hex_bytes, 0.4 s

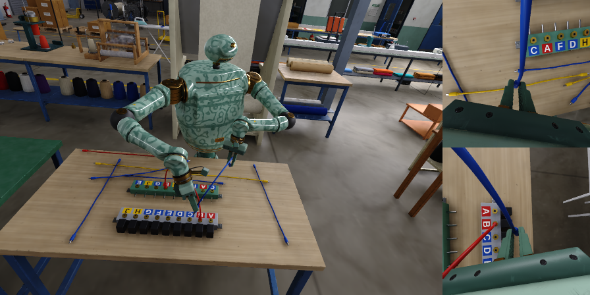R -39 698 616, 37 91 -21, 18 -29 -94, 12. L 112 729 944, -14 97 -18, -92 -6 38, 11. Base. Camera 870, 5 56 83, 100 -9 0

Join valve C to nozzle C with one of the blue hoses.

5E16248B2823AF7C49FF1BB88DA9D380DC1C931FF6800800800
